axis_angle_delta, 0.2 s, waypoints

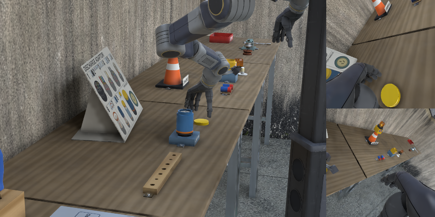R 494 -163 1191, 0 0 -100, 100 0 0, 96, tips 15 -12 123, 21 106 124, 4 106 125, -13 107 122, -28 104 102. L 607 99 910, 0 0 -100, -97 -26 0, 84, tips 15 3 124, 21 -96 126, 4 -97 126, -13 -97 122, -28 -96 107. Base. Camera -1304 765 1494, 93 -25 -27, -25 -97 1

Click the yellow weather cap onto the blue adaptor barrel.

right position: 0.0 0.0 0.0; rotation: -0.17 -0.76 -0.62 0.1
left position: -0.1 -0.1 -3.3; rotation: 0.50 -0.07 -0.87 0.1; gripper: 7.2; thumb: 0.0 -0.8 0.0; index: 0.0 0.5 0.0; middle: 0.0 0.6 0.0; ring: 0.0 0.6 0.0; little: 0.0 0.4 0.2
base: 0.0 0.0 0.0
